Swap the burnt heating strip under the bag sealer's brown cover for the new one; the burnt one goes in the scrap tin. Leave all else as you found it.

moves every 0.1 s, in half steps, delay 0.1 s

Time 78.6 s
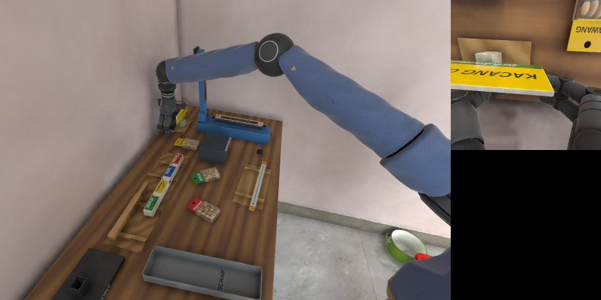C538 R447669494498600506478506403046t500465659i515533660m485533660e544551425

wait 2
R503488497
R503478497
R503462499
R503452499
R503452497
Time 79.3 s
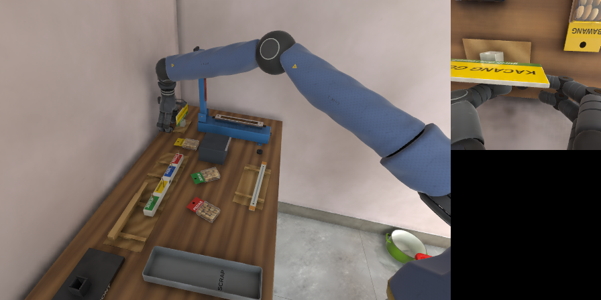C538 R447665495498600506478506403046t500465659i515533660m485533660e545549424

R503458497
R503472497
R503484499
R503492499
hold
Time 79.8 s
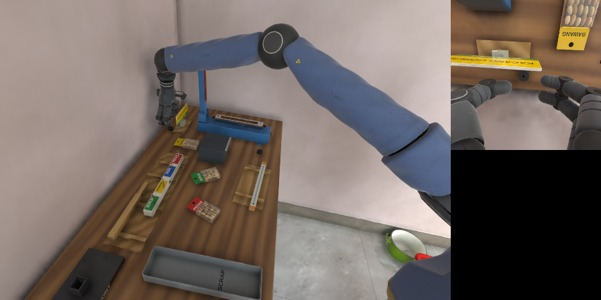C538 R447656494498600506478506403046t500465659i515533660m485533660e545545423

hold
hold
R503508499496500499500
R501524503494500500500
R501538504496500501500
R503538503496500501500
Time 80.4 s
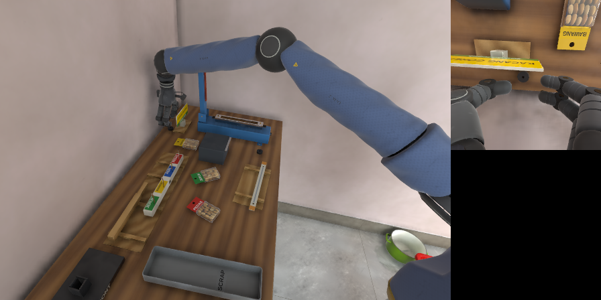C538 R446660495499600503478503403046t500465659i515533660m485533660e544550423

R503530499
R503520497
R503512497
R503508497
R503504499
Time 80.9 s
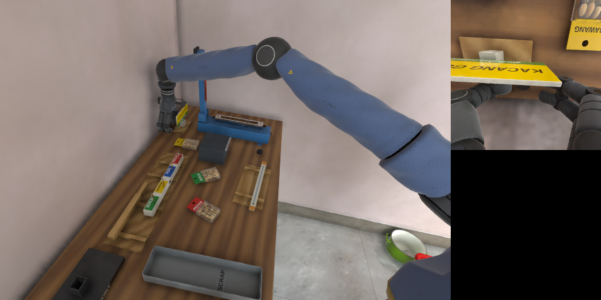C538 R446668495499600502478501402046t500465659i515533660m485533660e543554424

R503502499
hold
hold
hold
R505498498
R505502498
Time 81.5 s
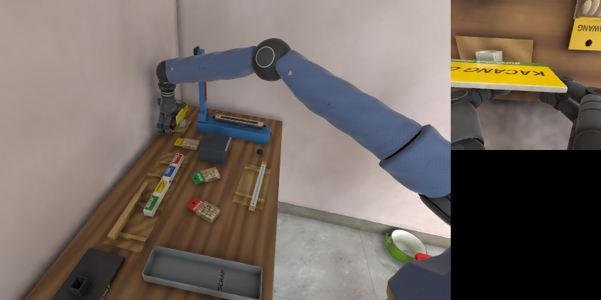C538 R446669495499600502478502402046t500465659i515533660m485533660e543554425

R503504499
R503504499
R503504497
R503504497
R503502497
